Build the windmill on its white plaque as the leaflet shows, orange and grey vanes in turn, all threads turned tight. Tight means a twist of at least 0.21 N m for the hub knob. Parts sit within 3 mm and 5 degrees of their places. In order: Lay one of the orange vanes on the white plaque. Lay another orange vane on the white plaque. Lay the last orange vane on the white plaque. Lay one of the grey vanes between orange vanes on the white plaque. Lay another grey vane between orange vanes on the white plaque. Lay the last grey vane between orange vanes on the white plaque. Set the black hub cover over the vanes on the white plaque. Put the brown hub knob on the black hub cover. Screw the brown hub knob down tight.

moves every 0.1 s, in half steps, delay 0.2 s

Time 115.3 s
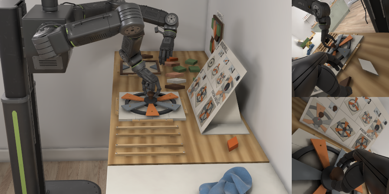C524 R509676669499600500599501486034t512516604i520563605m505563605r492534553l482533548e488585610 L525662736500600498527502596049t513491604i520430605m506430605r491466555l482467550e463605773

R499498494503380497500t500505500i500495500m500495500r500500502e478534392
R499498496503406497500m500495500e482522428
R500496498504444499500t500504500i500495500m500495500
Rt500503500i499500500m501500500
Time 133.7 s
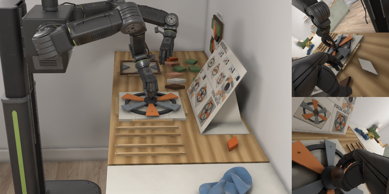C524 R509676669500600500538500407025t512520604i520558605m504558605r492534549l482534544e485584636 L525662736500600498527502596049t513491604i520430605m506430605r491466555l482467550e463605773

R497500497500418500500t500498500i500502500m500502500e516510445
R497500497500382500500t500495500i500505500m500505500r500500501l500500501e518504424
R498498498500364500500t500495500i500504500m500504500r500500502l500500503
R496498501502358500500t500497500m501502500r500501504e509494404
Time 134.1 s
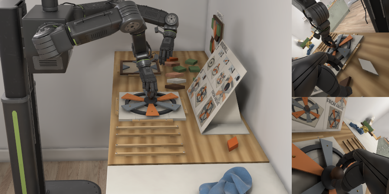C524 R509676669500600500554500416030t512518604i521561605m504561605r492533549l482533544e487584630 L525662736500600498527502596049t513491604i520430605m506430605r491466555l482467550e463605773

R496498499502356500500i499500500l501499502e510516371
R494498499502354500500r500501503l501499502e506542343
R497498497502354500500r500500502l500500501e493548342
R497498495502358500500t501503500i500497500m500497500r500500502l500500502e482546354
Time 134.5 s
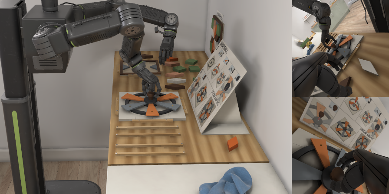C524 R509676669499600499597501475037t512514604i520564605m505564605r492534553l482533547e488584617 L525662736500600498527502596049t513491604i520430605m506430605r491466555l482467550e463605773

R499498494503378497500t501505500i500495500m500495500e478536390
R499498496503410497500i500495500m500495500e481528426
R500498498503468497500t500505500i500495500m500495500e491536459
R500498500502524500500t500504500i500499500m500499500
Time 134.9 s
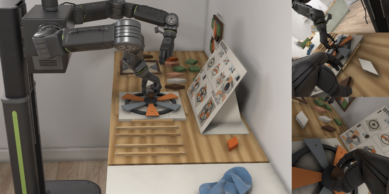C524 R509676669500600499579501561031t513517604i520561605m505561606r492534555l482532549e485592590 L525662736500600498527502596049t513491604i520430605m506430605r491466555l482467550e463605773

R498498498502580500500t499500500i500499500m500499500
R498500498500616500500t501508498i499495499m500495498r500500499e525534564
R496500501500636500500t503517496i499491498m500491497r500500497l500501498e530494608
R497500503500642500500t503522493i499488496m499487495l501500498e524450652
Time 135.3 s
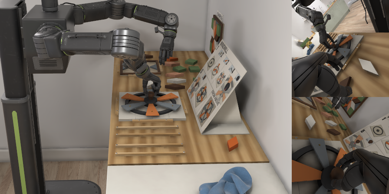C524 R509676669499600500589501546028t512519605i520560606m505560606r492534555l482532550e487599591 L525662736500600498527502596049t513491604i520430605m506430605r491466555l482467550e463605773

R496498501498644498500t503520494e508424672
R498498500495646497500t504521494i498487497m499487496r500500498l501500498e489422679
R500496498495648497500m500487496r500500498e479446654
R500496498497644497500t503515496i498491498m500491497e474468631
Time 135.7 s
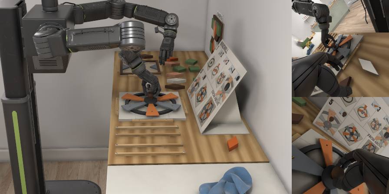C524 R509677669498600501597502474024t511522604i521558605m505559605r492534553l483533548e490592610 L525662736500600498527502596049t513491604i520430605m506430605r491466555l482467550e463605773

R498496500500622498500t501506499i500497499m500497499r500500501l500500501e475484600
R498496500500590498500t500500499i500501500m500501500e479492572
R498496498500532498500t501499500i500502500m500502500e492500528
R498498498500476500500t502498500i499502500m500502500e505506487
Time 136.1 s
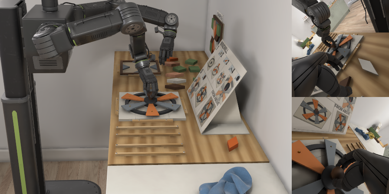C524 R509677669500600500538500407025t509521604i521558605m505559605r492534552l483533547e485584636 L525662736500600498527502596049t513491604i520430605m506430605r491466555l482467550e463605773

R497498497500420500500t502498500i500502499m500502499e517510447
R500498498500384500500t501497500i500503499m500503499e518502424
R498498498500364500500
R496500499502356500500t500498500i500501500e510496399
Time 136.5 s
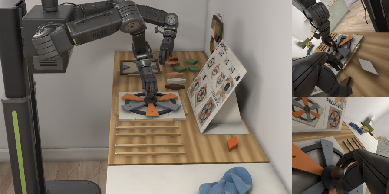C524 R509676669500600500554500416030t511519604i521561605m505562605r492534552l483533548e487584630 L525662736500600498527502596049t513491604i520430605m506430605r491466555l482467550e463605773

R494500499502354500500e510518371
R494498499502354500500r500500501l500500501e506544343
R497498497502354500500t501499500i499501500r500500502e493550342
R499498494502358498500t501502501i499498501m500498501r499500503l500500502e482544354
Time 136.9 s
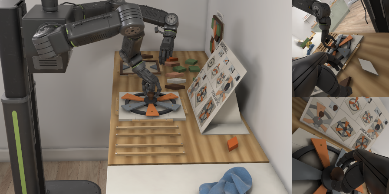C524 R509677669499600499599501486034t511516604i521563605m505564605r492534553l483533548e488586610 L525662736500600498527502596049t513491604i520430605m506430605r491466555l482467550e463605773

R499498494503380497500t501504501i499496501m500496501l500500502e478534390
R499498496503406497500e481522426
R500498498504444499500t500505500i500494500m500495500
Rt500506500i500498500m500499500
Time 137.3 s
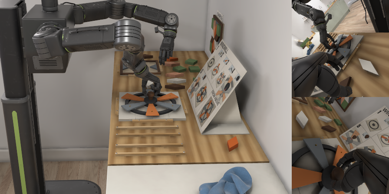C524 R509676669500600499583501556032t512517605i520561606m505562605r492534555l482533549e486591593 L525662736500600498527502596049t513491604i520430605m506430605r491466555l482467550e463605773

R500498498502492500500t500506498i500497499m500497499
Rt501515496i499493498m500494498r500500498l500500498
Rt501522492i499489497m500490496
R500498498500502500500t501523492i498488497m500490496r500500497l501500498
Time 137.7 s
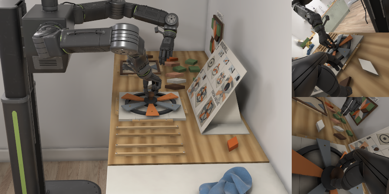C524 R509676669500600500567500574027t513520605i520559606m505560606r491534556l482533550e485592588 L525662736500600498527502596049t513491604i520430605m506430605r491466555l482467550e463605773

R498498500500518500500t501523492m500489496l501501498
R498498500500536500500r500500498
R498498500500562500500r500500498l500500498
R498498498500584500500r500500498l500500498e516534533
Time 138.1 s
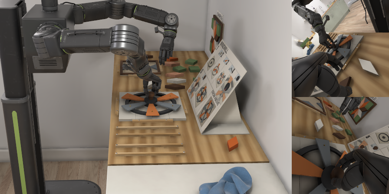C524 R509676669500600500574500568024t512521604i520558605m505559605r491534552l482534547e485594588 L525662736500600498527502596049t513491604i520430605m506430605r491466555l482467550e463605773

R498498498500598500500
R498498498500602500500t506523493r500500498l500500498e522510573
R498498498500604500500e521480602
R497498497498604498500t510522493m499487495r500501498l500501498e514450620
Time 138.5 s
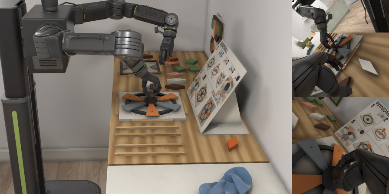C524 R509676669499600500598501520024t507522604i520557605m506560605r491534550l482533545e488599595 L525662736500600498527502596049t513491604i520430605m506430605r491466555l482467550e463605773

R497498497498604498500e504440628
R497498497498604498500t513522493r500501498e493440626
R497498495498604500500e484446622
R497498495498606500500t515522493i497489497m499486495r500501499l500501499e483468606
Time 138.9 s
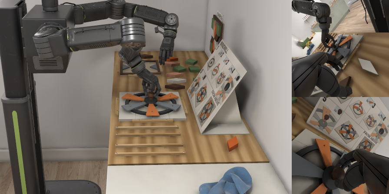C524 R509677669500600500591500459023t506523604i521557605m506560605r492535548l482534543e489590616 L525662736500600498527502596049t513491604i520430605m506430605r491466555l482467550e463605773

R498498498500606500500e480480595
R498498502500602500500t516522493i497486496m499490497r500501499e480490584
R503498505500586500500t516522492m500495498e482494566
R506498507502566498500t513516495i498489497m500498499e486498548
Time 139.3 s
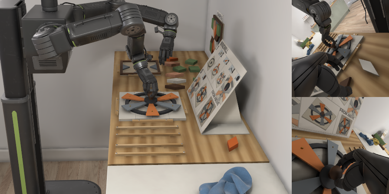C524 R508677668500600500556500417019t507524604i521558606m505554603r492535547l481535542e487585629 L525661736500600498527502596049t513491604i520430605m506430605r491466555l482467550e463605773

R510498506502540498500t505504499i500496499m500501500e492502528
R509498504t501497501i500501500m500502501e497502513
Rt501496501i500501500m500501500r500500501e499502504
Rt502496501i500501500m501501500
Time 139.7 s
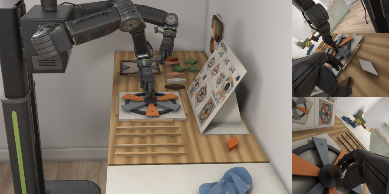C524 R508676669500600499521499402020t505525603i521560606m504555604r492536547l481535542e484584639 L525662736500600498527502596049t513491604i520430605m506430605r491466555l482467550e463605773

Rt502497500i500502500m501501500
Rt503493500i500505500m501504500r500499501l500500501
Rt505490500i500506500m501509500r500498503l500499503
Rt505492500i500504499m501510500r500499506l501497504
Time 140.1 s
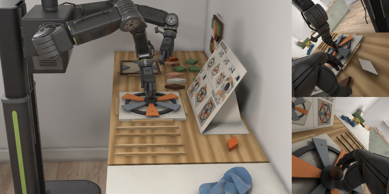C524 R509676669501600499521499402029t506519604i521562606m505559604r492535548l481535543e484584639 L525662736500600498527502596049t513491604i520430605m506430605r491466555l482467550e463605773

R498498498t504496500i499501499m500507500r500499505l500499503
R498498498500496502500t502500501m500501501l501498503
R497498497500478502500t501501500r500500502e506504488
R497500497500454500500t501501500r500500502l501499502e510504471
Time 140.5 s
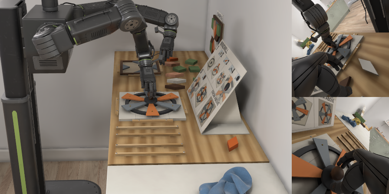C524 R509676669500600500522500402042t511512604i520566605m505568605r492534553l482533547e484584639 L525662736500600498527502596049t513491604i520430605m506430605r491466555l482467550e463605773

R497500497500420500500m500499500e518508443
R498500498502392500500m500499500l500500501e519506428
R498498498502376500500l500500501
R498498498502374500500
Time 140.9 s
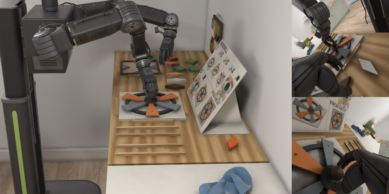C524 R509676669500600499552500414040t512513604i520566605m506566605r492534555l482532548e485584634 L525662736500600498527502596049t513491604i520430605m506430605r491466555l482467550e463605773

R496498499500392500500e504490427
R496498499500416500500l500501501e508510424
R495500497502450500500
R497500497502476500500
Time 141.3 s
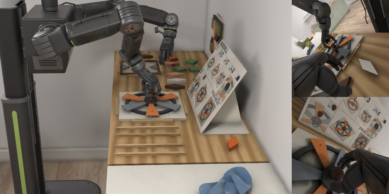C524 R509676669500600499597500474040t512513604i520566605m506566605r492534555l482532549e487582619 L525662736500600498527502596049t513491604i520430605m506430605r491466555l482467550e463605773

hold
hold
hold
R502498498t500501500i500498500m500498500e503510493
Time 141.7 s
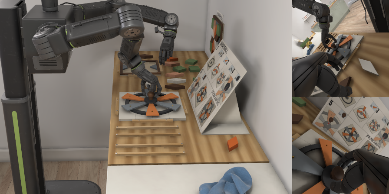C524 R509676669500600500599500484040t512513604i520566605m506566605r492534555l482533550e488583615 L525662736500600498527502596049t513491604i520430605m506430605r491466555l482467550e463605773

Rt501507499i500497500m500496499e504514489
R502498498t500502500i500498500m500498500
Rt500504500i500496500m500495500
Rt500503501i500496501
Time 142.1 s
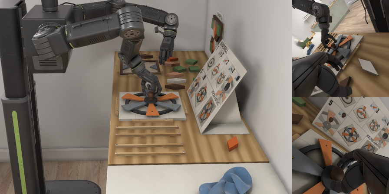C524 R509676669500600500599500484033t513517604i520563605m505563605r492534555l482533550e488585613 L525662736500600498527502596049t513491604i520430605m506430605r491466555l482467550e463605773

Ri500496500m500495500
Rt500503500i500496500m500495500
Rt500499500i500494500m499500500
Rt500508498i500496499m500496498
